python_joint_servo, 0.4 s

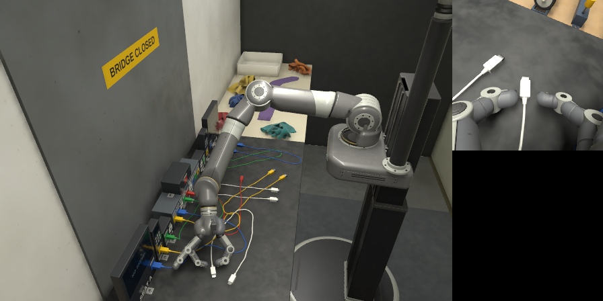R joints -1 79 46 84 -3 32 -25, 511 504 19, -24 70 -68, 91 41 10, 25, tips 0 -25 158, 30 125 156, 0 23 160, -30 124 157. Torso joints 868. Camera 225 1206 1047, 24 -78 -58, -96 -27 -3
arm.servo_j([-0.010, 1.371, 0.800, 1.459, -0.047, 0.559, -0.445])
arm.gripper.move(0.025)
arm.move_thumb(0.000, -0.025, 0.158)
arm.move_index(0.030, 0.125, 0.156)
arm.move_middle(0.000, 0.023, 0.160)
arm.move_ring(-0.030, 0.124, 0.157)
torso.move(0.868)

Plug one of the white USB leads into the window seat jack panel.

arm.servo_j([-0.015, 1.393, 0.796, 1.444, -0.050, 0.554, -0.452])
arm.move_thumb(0.000, -0.026, 0.157)
